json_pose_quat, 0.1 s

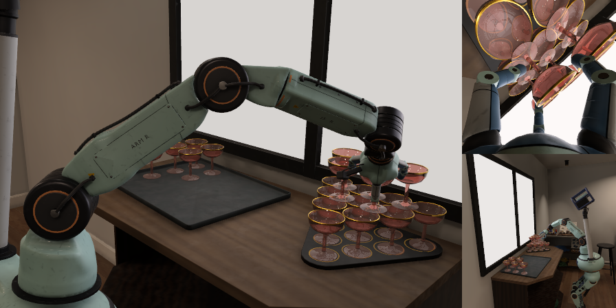R 640 -289 193, 62 34 -71, 62 34 71, 92, tips 0 -32 147, 57 32 147, -56 32 147. Base. Camera -383 -818 581, 67 69 -28, 72 -70 2
{"arm": {"position": [0.640, -0.289, 0.193], "rotation": [0.195, 0.472, 0.794, 0.330], "gripper": 0.092, "thumb": [0.000, -0.032, 0.147], "index": [0.057, 0.032, 0.147], "middle": [-0.056, 0.032, 0.147]}, "base": [0.000, 0.000, 0.000]}

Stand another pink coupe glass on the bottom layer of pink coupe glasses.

{"arm": {"position": [0.624, -0.298, 0.206], "gripper": 0.093, "middle": [-0.057, 0.032, 0.147]}}
